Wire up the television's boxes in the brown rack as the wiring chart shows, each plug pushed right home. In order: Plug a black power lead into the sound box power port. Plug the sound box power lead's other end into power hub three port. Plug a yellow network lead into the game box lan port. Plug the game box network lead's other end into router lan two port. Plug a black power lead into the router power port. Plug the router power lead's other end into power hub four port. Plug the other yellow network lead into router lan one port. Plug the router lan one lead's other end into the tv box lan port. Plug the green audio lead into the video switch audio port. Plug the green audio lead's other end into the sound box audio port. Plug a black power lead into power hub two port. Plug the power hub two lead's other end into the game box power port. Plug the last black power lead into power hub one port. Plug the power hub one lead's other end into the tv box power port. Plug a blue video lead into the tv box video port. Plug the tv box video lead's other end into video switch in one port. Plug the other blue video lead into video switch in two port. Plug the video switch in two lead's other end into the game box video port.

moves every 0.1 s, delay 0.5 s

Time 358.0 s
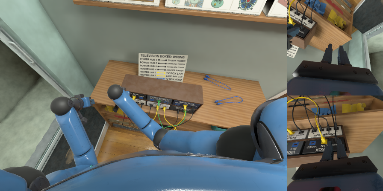C559 R468667345502590544400501502017e524648272 L420655328503585553403514483022e440654238

R521495504503470497500
R522496503504471498500
R521495503505471499500
R520494503507472499500
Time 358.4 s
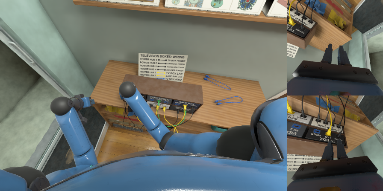C559 R477661345487590542410507458017e531650270 L419655328503585553403514483022e440654239

R517493502508475499500
R515494500508479500500
R511495500507484500500
R508495500505489500500
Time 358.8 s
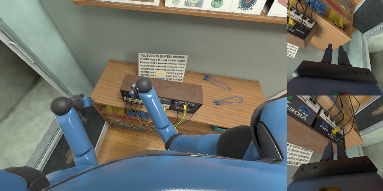C559 R486659346472589537437512423017e538652269 L419655328503585553403514483022e440654239

R504497500503494500500
hold
hold
hold
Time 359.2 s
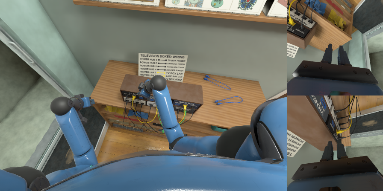C559 R494656347460585535468522408017e542653266 L419655328503585553403514483022e440654238

hold
B500498499
B500493497
R501500500 B501485493
